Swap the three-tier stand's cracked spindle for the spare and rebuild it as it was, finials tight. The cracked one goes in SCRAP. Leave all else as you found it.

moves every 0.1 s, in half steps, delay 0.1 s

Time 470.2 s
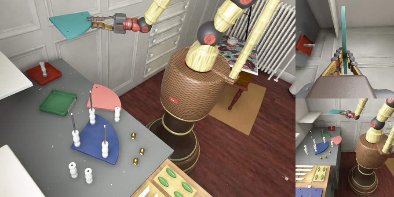C544 R449625499401501485500400500012e572536499

hold
R503496505500498502500
hold
hold
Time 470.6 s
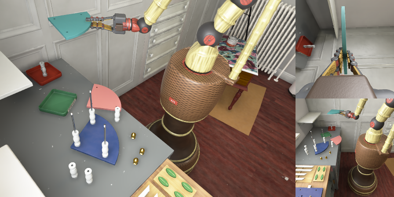C544 R449625498401500484500400500012e572536496

R501496494
hold
hold
hold
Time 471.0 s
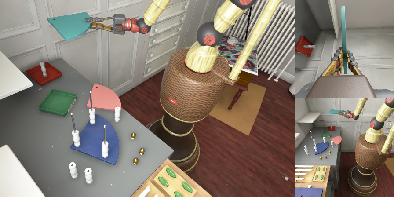C544 R448625497401500484500400500012e571536496

hold
hold
R506498491500498502500
R511500478500496502500
R520506460500494500500
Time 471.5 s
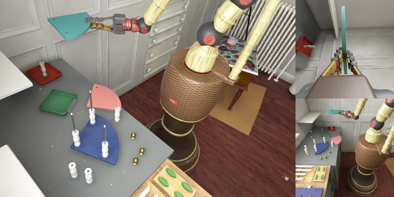C544 R448625497401500484500400500012e571536496

R527508441500490500500
R534514420500486502500
R537518404500482502500
R541522397500482502500
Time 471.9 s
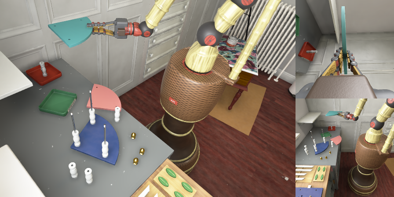C544 R453627486402500478500400499012e572537494

R542520395500480500500
R544520395500480500500
R544518395498480501500
R544520395498482501500
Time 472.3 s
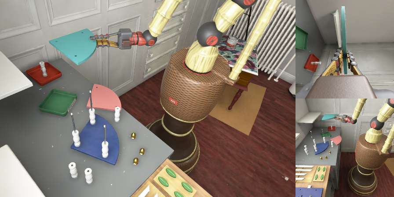C544 R460632465406501466500400499012e572538489

R542522395500480502500
R542520395500480500500
R542520395500480500500
R544518395500480500500
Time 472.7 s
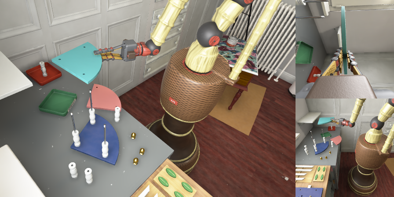C544 R469637444411500455500400500012e571541484

R543520397500480502500
R543522397498480500500
R541520399498482500500
R537518406498482500500
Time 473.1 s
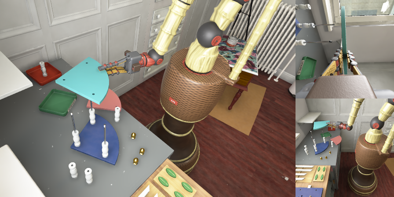C544 R477642423417500444500400500012e569544477

R534516418500484502500
R527522441500488500500
R518524459500492500500
R509524480
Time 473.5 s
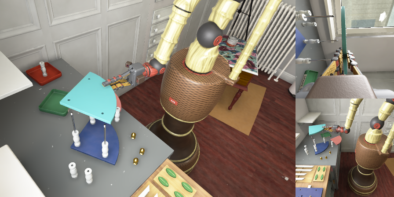C544 R483646406423500436500400499012e567548469

R503516495
R501508502
hold
hold
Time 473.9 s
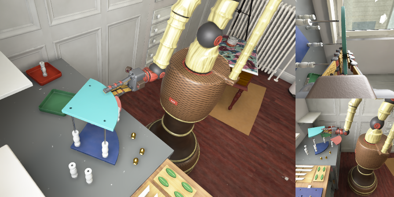C544 R484651403424501435500400499012e565551467

hold
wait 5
R499496504
hold
hold
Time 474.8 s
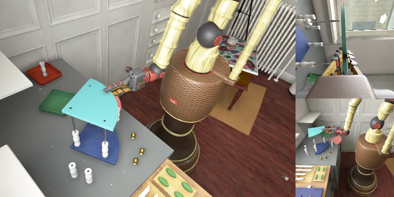C544 R484651403424501435500400499012e565551467

hold
R501502502498500500500
R501508504
R501512504
R501510502498498501500
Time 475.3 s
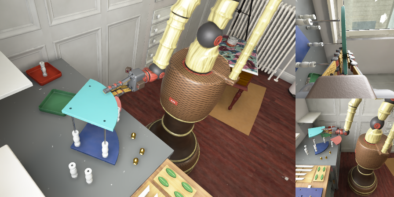C544 R484652403424501435499400500012e564552467

R501510502
R501510502498500500500e482510490
R501508502
R501506502
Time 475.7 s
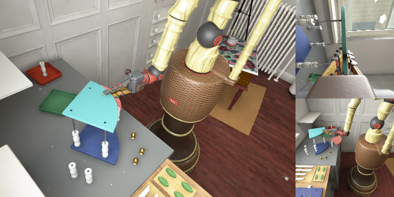C544 R484655404425500434499400501012e562555466

hold
hold
hold
R500504500
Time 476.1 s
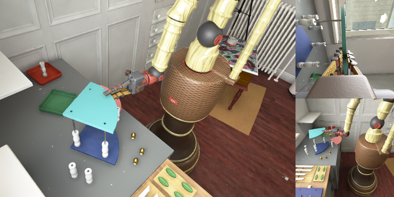C544 R484656404424501434499400500012e561555465

R500516500
R501530502
R501538502
R501542502
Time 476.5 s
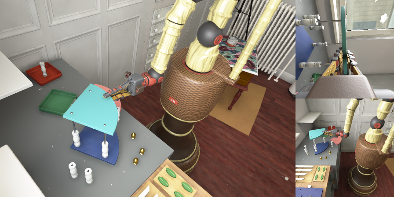C544 R484659404424501434499400500012e559558464

R501546502
R501546502
R501546502
R501544502
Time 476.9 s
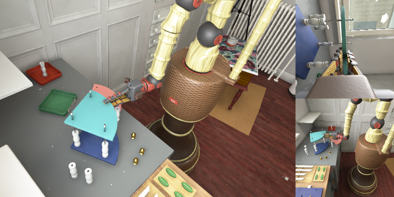C544 R484669403425500434499400501012e554566461

R501544502
R501544502
R501544502
R501538502
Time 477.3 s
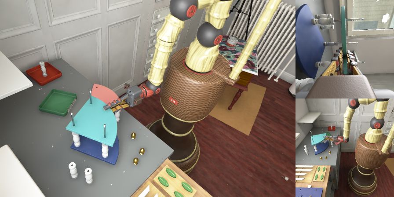C544 R484679404425500434499400501012e551575458

R503530503
R502518500
R502510500
R500504500
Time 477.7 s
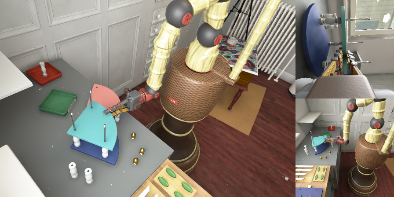C544 R484686404424501434499400501012e548582457

hold
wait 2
R501498502500500500512
hold
hold
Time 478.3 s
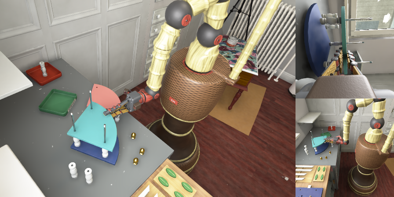C544 R484687404424501435499400500012e548583457

hold
hold
hold
hold
